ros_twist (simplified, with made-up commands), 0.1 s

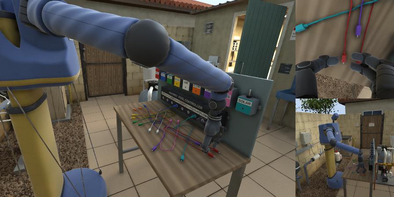R 815 -560 44, 5 3 -100, 90 43 6, 31, tips 0 -27 159, 15 26 160, -15 26 160. Base. Camera 278 -1074 550, 31 89 -33, 94 -33 2

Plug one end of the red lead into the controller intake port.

twist: {linear: {x: -0.002, y: 0.001, z: -0.005}, angular: {x: -0.03, y: -0.01, z: -0.03}}
gripper: {position: 0.031}
thumb: {thumb_x: 0.000, thumb_y: 0.000, thumb_z: 0.000}
index: {index_x: 0.000, index_y: 0.000, index_z: 0.000}
middle: {middle_x: 0.000, middle_y: 0.000, middle_z: 0.000}
cmd_vel: {linear: {x: 0.000, y: 0.000}, angular: {z: 0.00}}
